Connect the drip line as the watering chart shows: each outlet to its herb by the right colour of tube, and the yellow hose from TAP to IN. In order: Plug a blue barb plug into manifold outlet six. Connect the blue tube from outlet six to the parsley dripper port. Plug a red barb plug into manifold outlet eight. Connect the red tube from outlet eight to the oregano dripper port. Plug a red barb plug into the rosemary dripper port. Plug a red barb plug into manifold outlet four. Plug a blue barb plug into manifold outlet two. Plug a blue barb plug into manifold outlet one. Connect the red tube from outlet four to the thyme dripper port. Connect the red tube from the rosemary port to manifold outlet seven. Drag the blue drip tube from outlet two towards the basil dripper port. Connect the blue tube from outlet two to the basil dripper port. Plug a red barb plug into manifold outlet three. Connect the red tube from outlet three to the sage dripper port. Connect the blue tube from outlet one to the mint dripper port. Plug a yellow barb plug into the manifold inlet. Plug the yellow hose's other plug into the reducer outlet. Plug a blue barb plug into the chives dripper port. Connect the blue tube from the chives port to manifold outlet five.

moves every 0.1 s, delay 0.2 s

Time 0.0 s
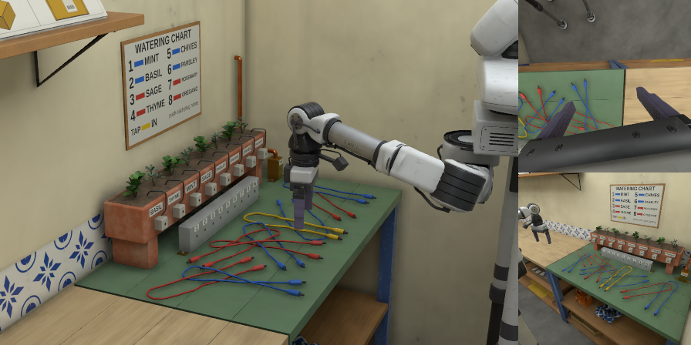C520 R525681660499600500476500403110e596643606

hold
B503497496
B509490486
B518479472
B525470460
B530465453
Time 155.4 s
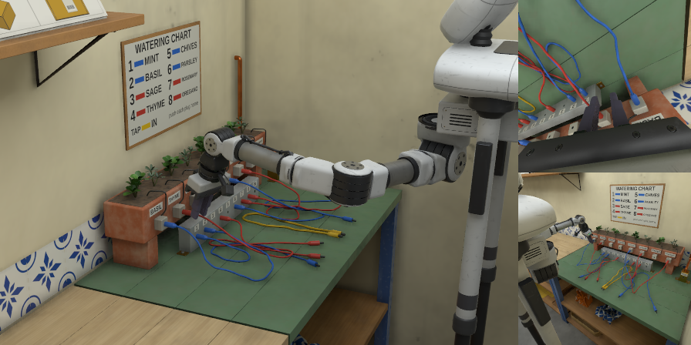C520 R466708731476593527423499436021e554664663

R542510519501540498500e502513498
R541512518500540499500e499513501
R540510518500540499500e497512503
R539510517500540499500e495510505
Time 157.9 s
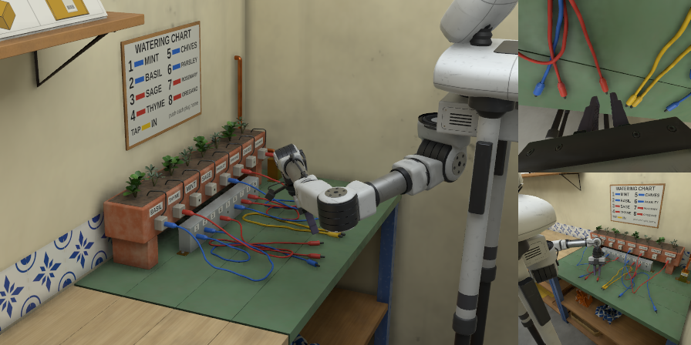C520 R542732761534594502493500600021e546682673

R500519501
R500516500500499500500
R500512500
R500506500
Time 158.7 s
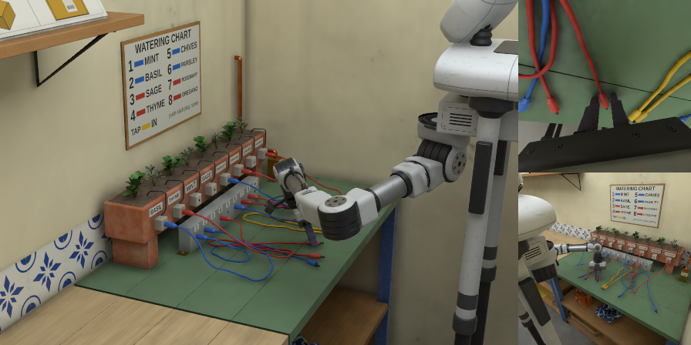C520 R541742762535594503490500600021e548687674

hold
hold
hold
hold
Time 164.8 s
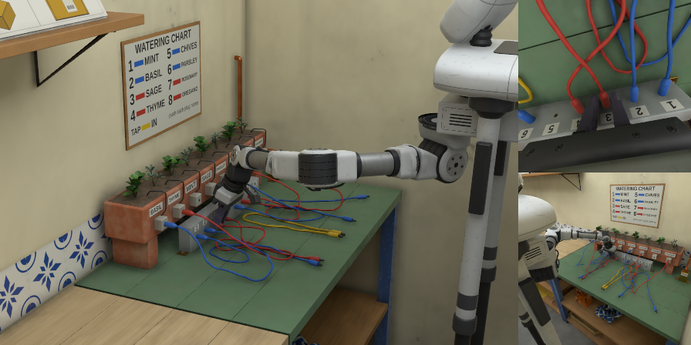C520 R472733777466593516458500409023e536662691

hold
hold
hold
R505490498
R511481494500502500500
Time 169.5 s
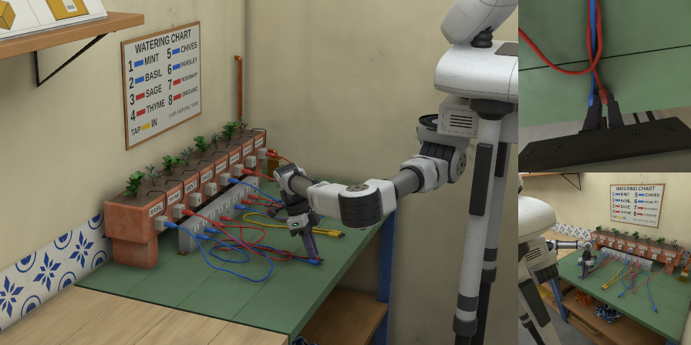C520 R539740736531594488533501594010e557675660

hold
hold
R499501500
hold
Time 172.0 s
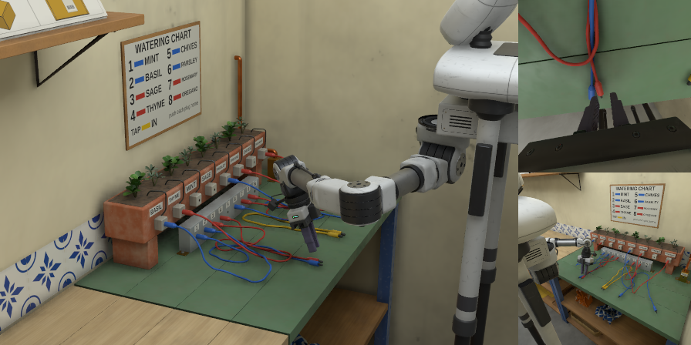C520 R539734735532594488533500594021e557672660

hold
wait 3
R499507497501502500496
R498514495501503500500
R498519495500503500500
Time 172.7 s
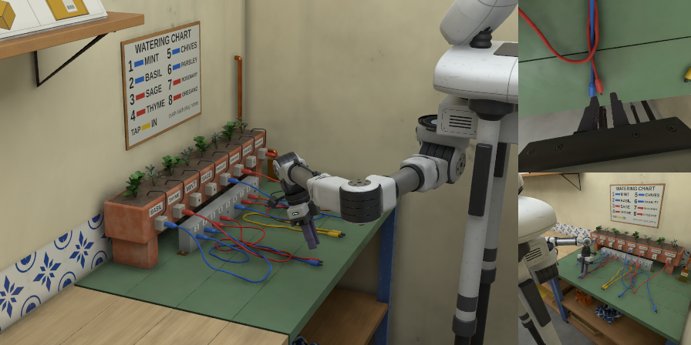C520 R539733735532594488533500594021e558672659

R499519497500503500500e499506502
R499516499
R500512499500501500500
R500510500500500500483
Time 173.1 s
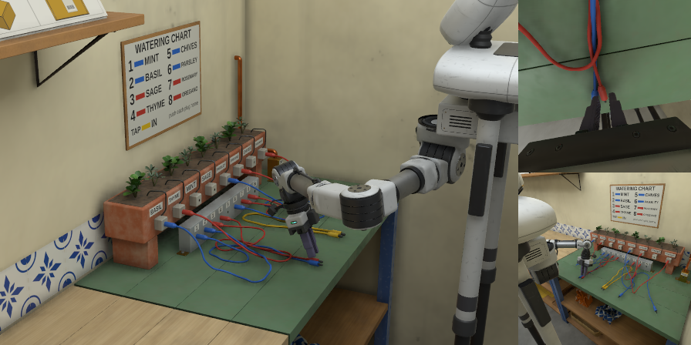C520 R539740733531594487537500593017e558675659

R501510500
hold
hold
hold
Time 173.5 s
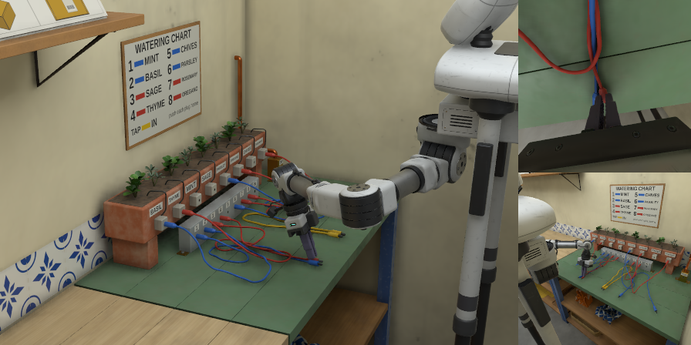C520 R538740734531594487538500593000e557675660

hold
R499501500
hold
hold
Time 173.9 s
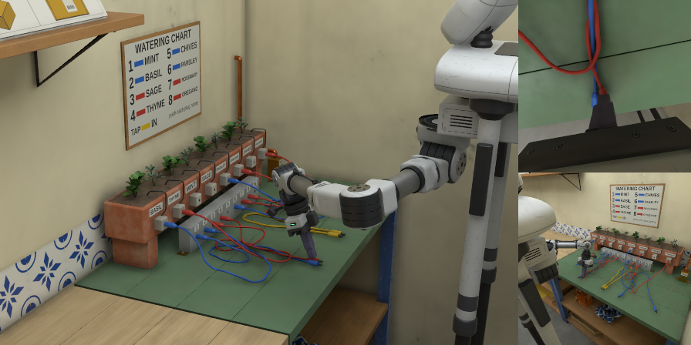C520 R538740734531594488538500593000e557675660

hold
hold
hold
R500500500
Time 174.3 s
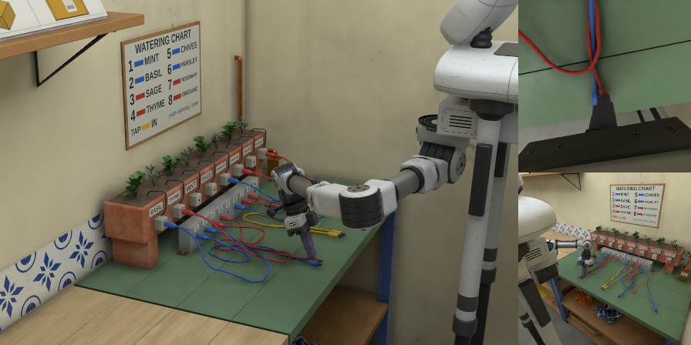C520 R538739734531594487538500593000e557675660

hold
hold
hold
R500500500
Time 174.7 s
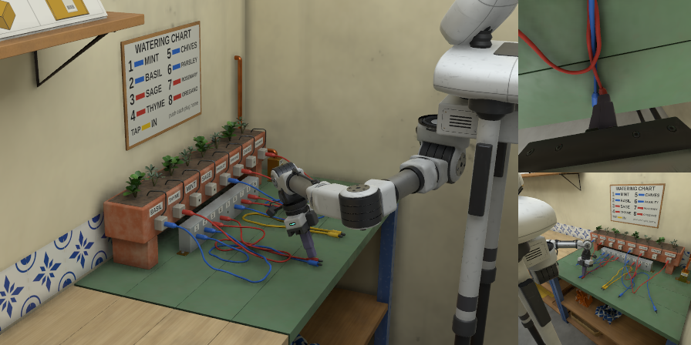C520 R538739734531594487538500593000e557675660

hold
hold
hold
R500500500500500500521
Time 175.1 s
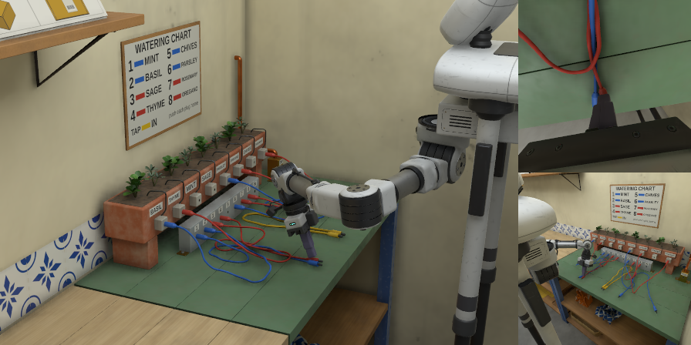C520 R538739734531594487538500593000e558675660

hold
hold
hold
hold
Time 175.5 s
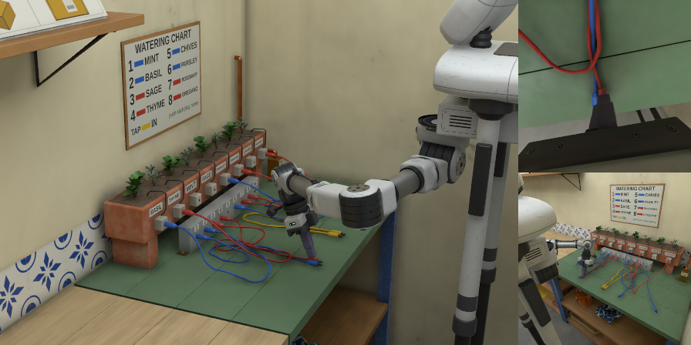C520 R538739734531594487538500593000e558675660

hold
R500499500
R501495500
R502490499
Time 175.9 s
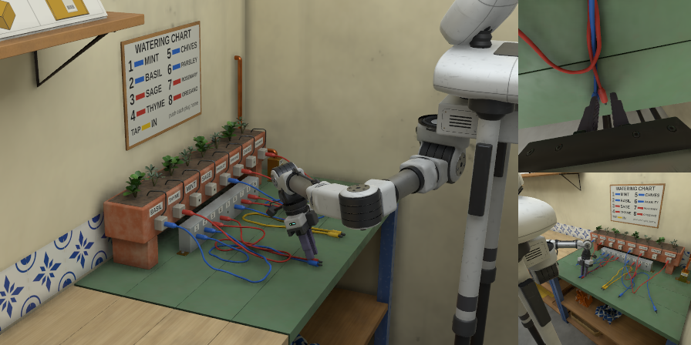C520 R538739734531594487538500593021e558675660

R502484499
R501483499e500481499
R500488500e499483500
Re499492501
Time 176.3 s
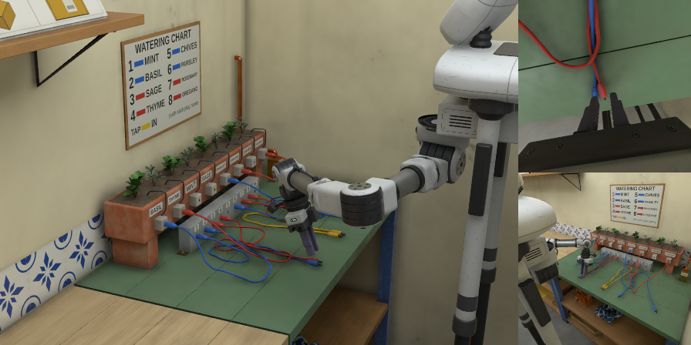C520 R539734733531594487538500593021e558671659

hold
hold
hold
hold
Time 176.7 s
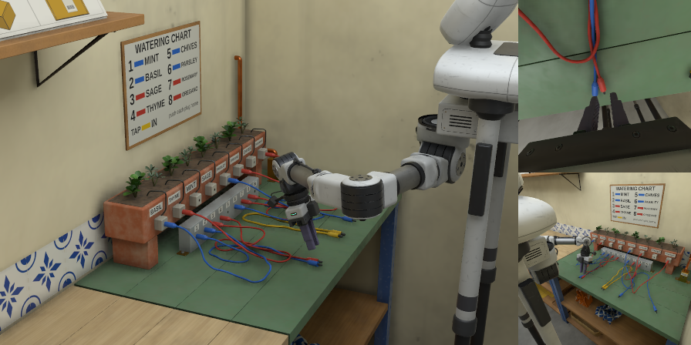C520 R538732733531594487538500593021e558668659

hold
R507502498
R514504495
R519507494500501500500
R519510494
R515515496
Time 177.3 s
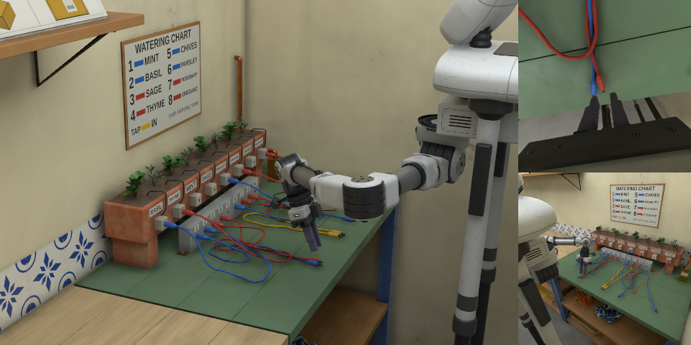C520 R542733732531594487538500593021e561670657

R509518498e504507497
R503517499e500507501
R501514499e499505502
R498508499
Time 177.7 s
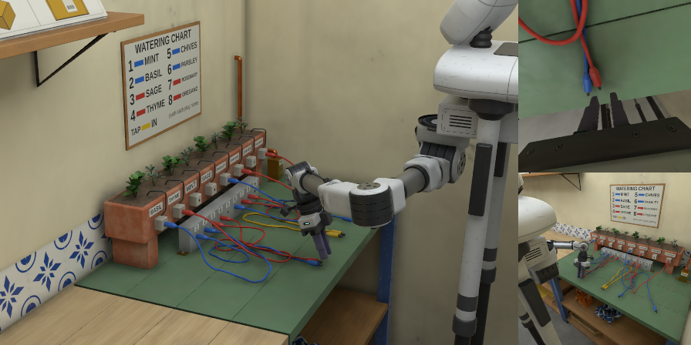C520 R547740730531594487538500592021e563673655

R496503499
R495500496
R495500493
R497500494
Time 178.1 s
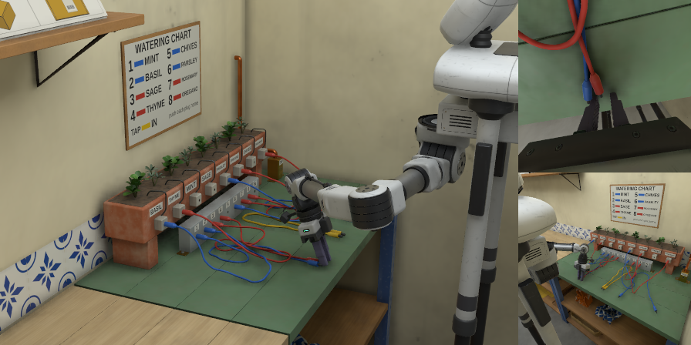C520 R546743730531594487538500592021e563673655

hold
R501500502
R501500506
R500500506
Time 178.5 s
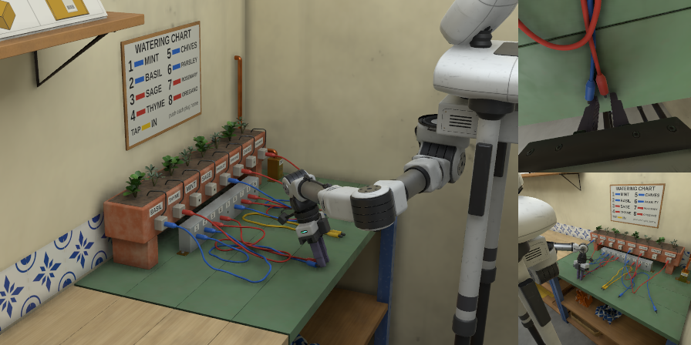C520 R545743728531594487538500592021e563673655

R498500505
R494500504
R490500505
R487500505
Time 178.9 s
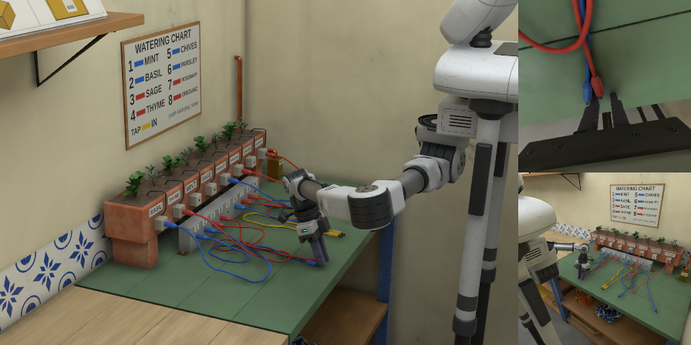C520 R545743730531594487538500592021e561674656

R487500504
R488500504
R490500504
R494500502
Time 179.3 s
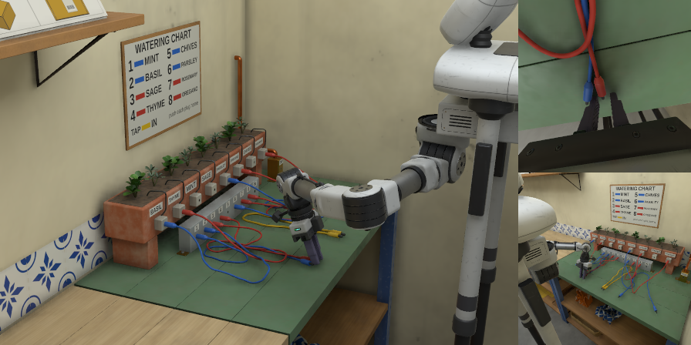C520 R540743732531594487538500592021e558674659

hold
hold
hold
hold
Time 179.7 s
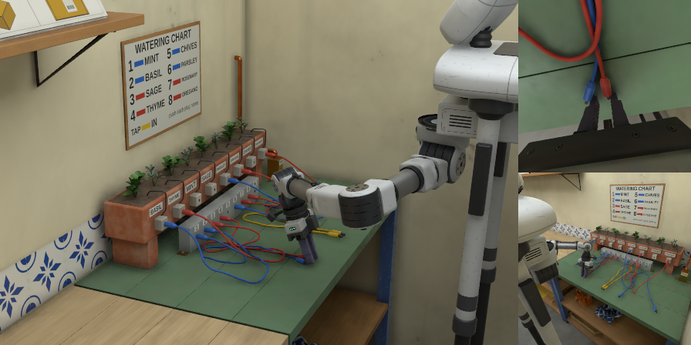C520 R538742733531594487538500592021e557674660

hold
hold
R499500504500502500500
R499500507500504500500
R498500507
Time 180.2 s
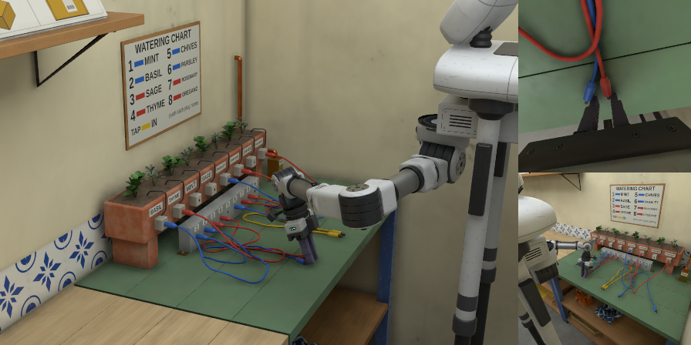C520 R538742734531594487539500592021e557674660

R497500504
R495500502
R493500503e494496506
R491500504
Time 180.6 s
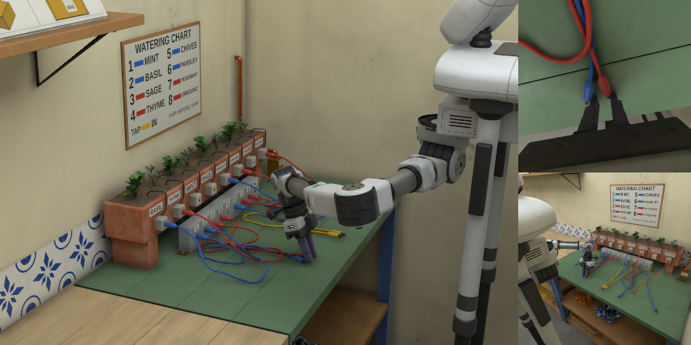C520 R537742736531594486542500591021e555675662

R491500504
R491500504
R492500503
R495500502
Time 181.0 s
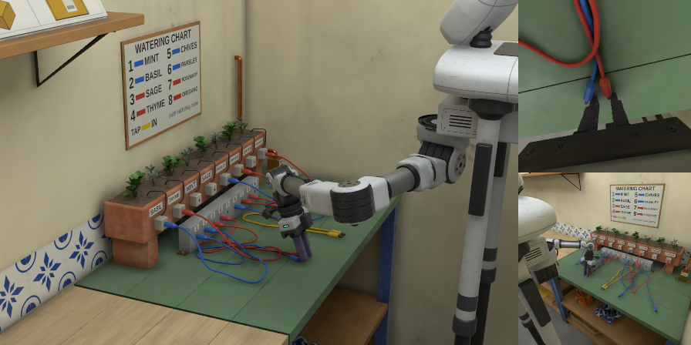C520 R533742737531594486541500591021e553674664

hold
R499500500
hold
hold
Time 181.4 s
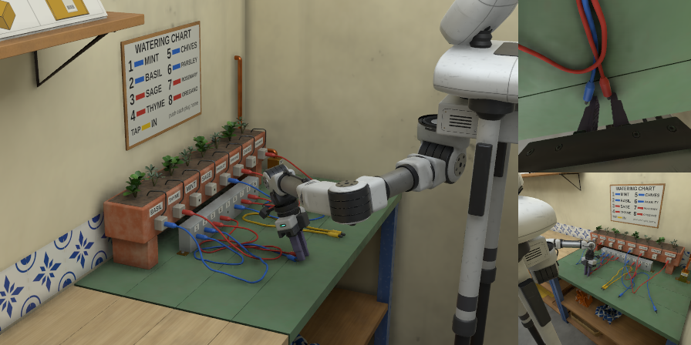C520 R532742738531594486542500591021e552674665

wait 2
R502500499
R505500499
R506500500
R505501503
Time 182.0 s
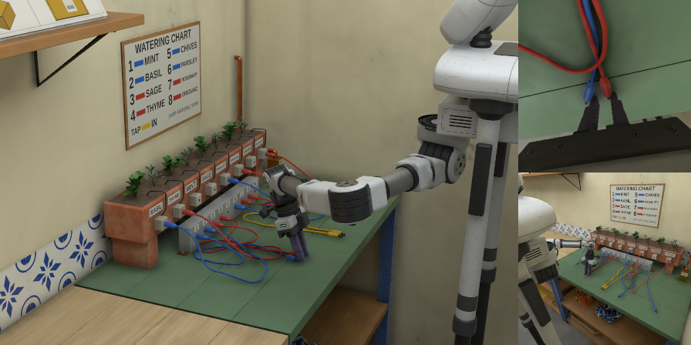C520 R533742738531594486542500591021e552674665

R503501504
R502500504
R501500503
hold
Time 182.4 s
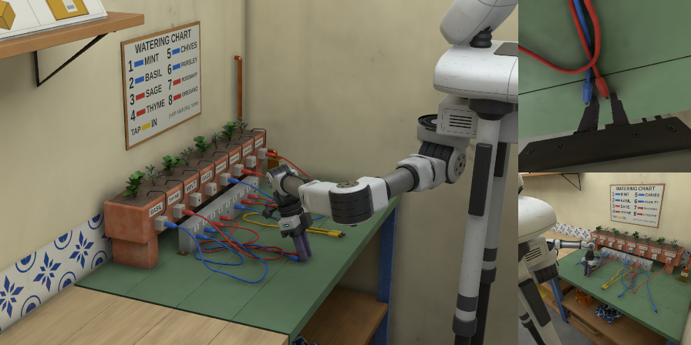C520 R534743739531594486541500591021e552674665

R500500500
hold
hold
hold
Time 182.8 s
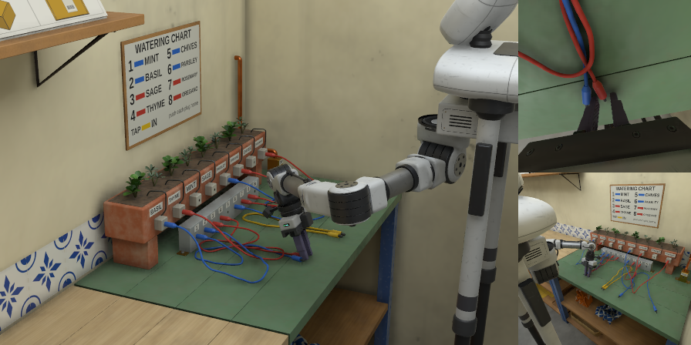C520 R535743739531594486541500591021e552675665

hold
R497500501500496500500
R493500503500492500500
R491500504
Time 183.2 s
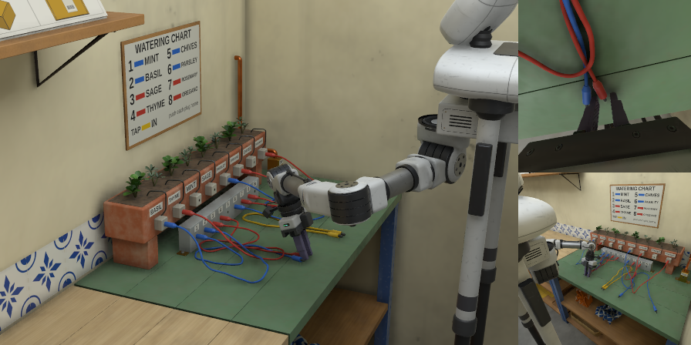C520 R535742739531594486541500591021e552675665

R490500504
R489500504500499500500
R489500504
R493500502
